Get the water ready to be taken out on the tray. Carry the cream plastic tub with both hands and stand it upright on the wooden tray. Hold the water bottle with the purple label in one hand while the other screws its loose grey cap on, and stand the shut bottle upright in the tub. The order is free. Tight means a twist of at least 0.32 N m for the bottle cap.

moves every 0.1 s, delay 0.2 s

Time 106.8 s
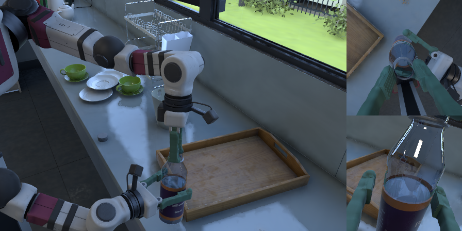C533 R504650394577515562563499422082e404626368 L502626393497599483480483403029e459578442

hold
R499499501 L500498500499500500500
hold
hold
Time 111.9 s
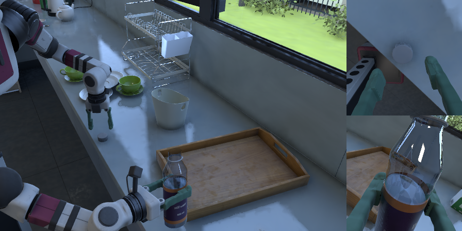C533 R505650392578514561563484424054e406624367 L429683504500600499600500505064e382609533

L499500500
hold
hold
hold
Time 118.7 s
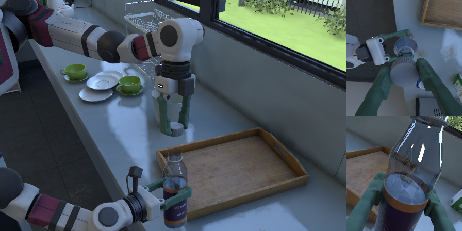C533 R505650392578514561563484424054e406624367 L501608397499598480576514563038e461576446

L499505499
L499512498
L500518496
L500521496499500499500
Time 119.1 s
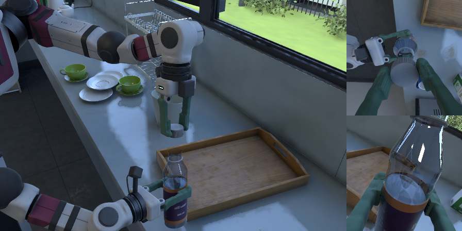C533 R505650391578514561563484424054e406624367 L501610397499598480576514563038e461576446

L500519496499500499500
L500514497
L499506499
L499501500
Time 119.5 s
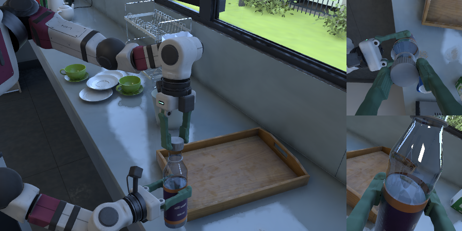C533 R505650391578514561563484424054e406624367 L502619395499598479576514563038e459581446

hold
hold
hold
hold
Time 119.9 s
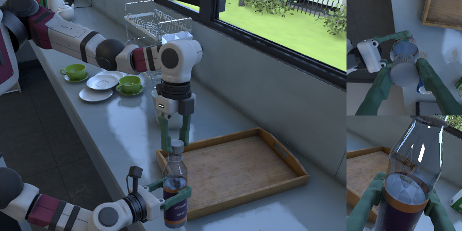C533 R505650391578514561563484424054e406624367 L502620395499598479576514563038e459581446

L499500500
L499503499
L499505499
L499504499
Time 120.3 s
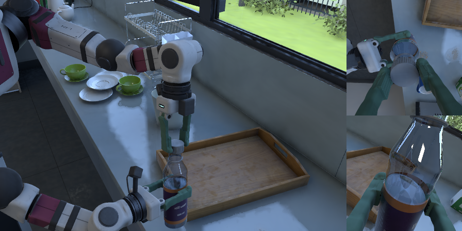C533 R505650391578514561563484424054e406624367 L502620394499598479576514563038e459581445

L499504499
L499505499
L499505499
L499504500
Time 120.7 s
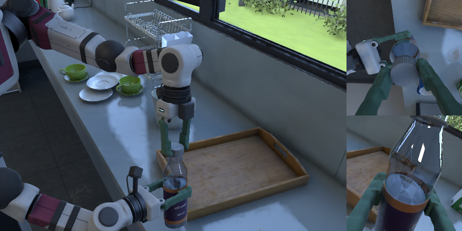C533 R505650391578514561563484424054e406624367 L502622394499598479576514563038e459582445

L499503500
hold
hold
hold
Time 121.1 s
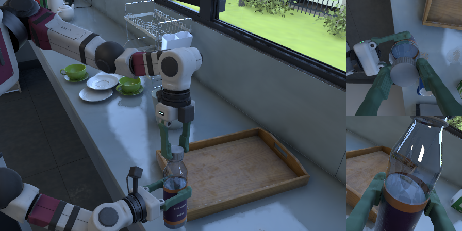C533 R505650391578514561563485424054e406624367 L502624394499598479576514563038e458583445

L499501500500515497500
L499501500500532494500
L499501500499543491500
L498501500499550489500
